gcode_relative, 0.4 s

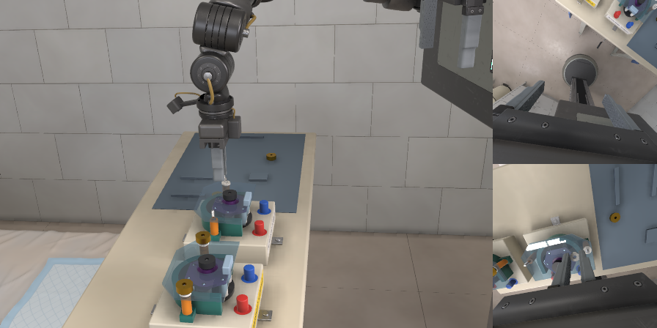R 574 -105 128, 0 0 -100, -31 -95 0, 17. L 256 142 403, 0 0 -100, 0 -100 0, 110. Base. Camera 684 932 623, -14 -90 -42, -98 18 -4

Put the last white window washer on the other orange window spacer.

T1 G91 G1 X21.0 Y77.7 Z-1.6 A0.0 B0.0 C0.0 S0.0
T2 G91 G1 X0.0 Y0.3 Z0.0
